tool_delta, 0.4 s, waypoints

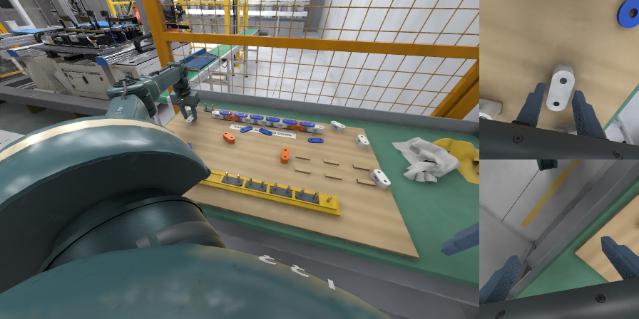R 366 280 49, 0 100 0, -64 0 77, 110. L -232 413 718, 2 99 14, -98 -1 19, 38. Base. Head 50 44. Camera 458, 0 69 72, 100 0 0

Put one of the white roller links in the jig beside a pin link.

R500500500 L502499517500501500500 B500500499
